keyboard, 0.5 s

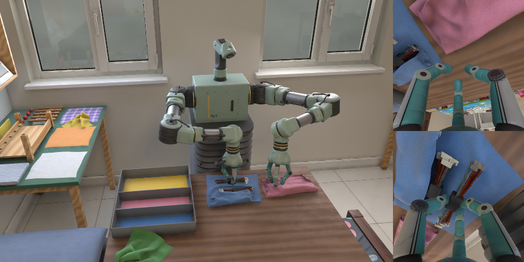R 149 930 1276, 0 100 -2, -12 2 99, 12, tips 0 -26 148, 7 5 146, -4 6 147. L 335 878 1177, -5 97 -23, 99 8 13, 29, tips 0 22 146, 19 -11 147, -20 -12 146. Base. Camera 973, -1 47 88, 100 2 0

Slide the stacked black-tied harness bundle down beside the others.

R> d1 f15 w1 e1 x11
